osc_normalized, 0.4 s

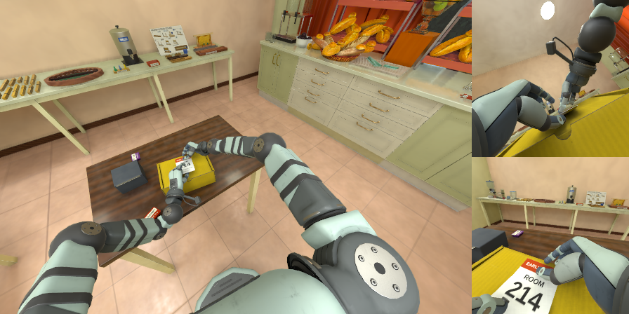R 696 -12 105, 5 72 -69, 100 0 7, 5, tips 15 26 104, 13 51 105, 6 37 62, -8 33 55. L 602 -1 119, 75 -46 -47, -55 -7 -83, 17, tips 12 -18 105, 13 -60 105, 5 -36 62, -8 -34 55. Base. Head -24 49. Camera 122 -33 685, 60 -27 -75, -41 -91 0

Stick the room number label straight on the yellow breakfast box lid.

[0.000, 0.000, 0.000, 0.000, 0.000, 0.000, 0.78, -0.015, 0.004, -0.002, 0.000, 0.000, 0.000, 0.000, 0.000, 0.000, 0.000, 0.000, 0.000, -0.056, 0.002, -0.003, 0.000, 0.000, 0.000, 0.57, 0.000, 0.000, 0.000, 0.000, 0.000, 0.000, 0.000, 0.000, 0.000, 0.000, 0.000, 0.000, 0.000, 0.000, 0.000, 0.000, 0.000]
